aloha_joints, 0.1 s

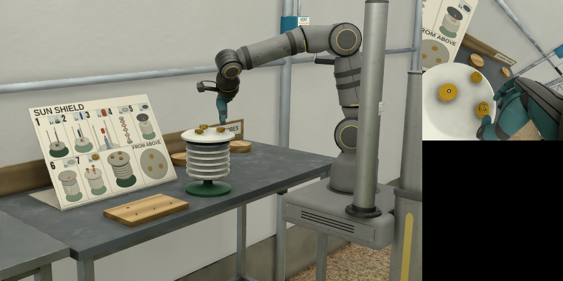R joints -17 4 31 104 -40 77 103, 391 193 1044, 0 0 -100, 71 -70 0, 20, tips 14 17 90, 14 62 92, 5 36 62. Torso joints 516. Base. Camera -687 1350 1355, 68 -70 -22, -72 -70 0
[-0.291, 0.076, 0.538, 1.819, -0.706, 1.351, 1.801, 0.25, 0.014, 0.017, 0.090, 0.014, 0.062, 0.092, 0.005, 0.036, 0.062, 0.516, 0.000, 0.000, 0.000]

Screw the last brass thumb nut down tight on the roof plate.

[-0.266, -0.024, 0.526, 1.836, -0.659, 1.264, 1.574, 0.32, 0.013, 0.011, 0.091, 0.013, 0.067, 0.092, 0.005, 0.037, 0.062, 0.516, 0.000, 0.000, 0.000]
